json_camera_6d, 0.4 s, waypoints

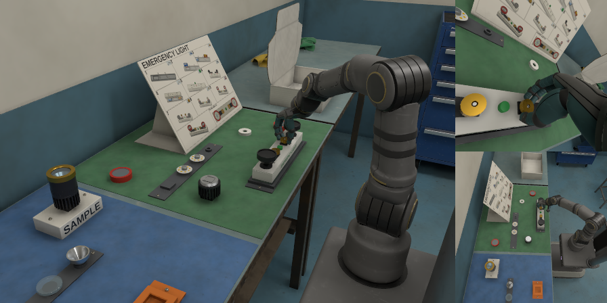R 166 -38 1176, -1 89 46, -45 -42 79, 22, tips 8 22 104, 20 56 104, 5 57 104. Base. Camera 1357, 1 -88 -47
{"arm": {"position": [0.166, -0.038, 1.176], "rotation": [-0.894, 0.199, -0.401, -0.448, -0.418, 0.791], "gripper": 0.022, "thumb": [0.008, 0.022, 0.104], "index": [0.020, 0.056, 0.104], "middle": [0.005, 0.057, 0.104]}, "base": [0.000, 0.000, 0.000]}

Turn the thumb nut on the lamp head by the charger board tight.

{"arm": {"position": [0.166, -0.037, 1.176], "rotation": [-0.164, 0.462, -0.872, -0.986, -0.087, 0.140], "gripper": 0.027, "thumb": [0.008, 0.019, 0.104], "index": [0.020, 0.057, 0.104], "middle": [0.005, 0.059, 0.104]}, "base": [0.000, 0.000, 0.000]}
